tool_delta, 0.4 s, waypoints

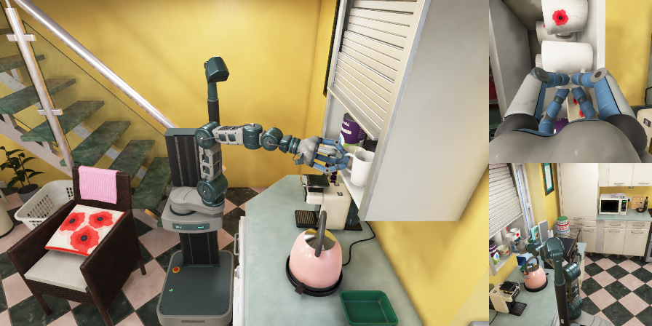R 339 480 809, 91 12 -39, 20 70 69, 14, tips 0 -16 155, 16 0 156, 0 17 156, -16 0 157. Camera 1862, 0 52 86, 100 0 0

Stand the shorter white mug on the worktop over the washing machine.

R495491491500500500486t500519489i469500480m500470480r532500479
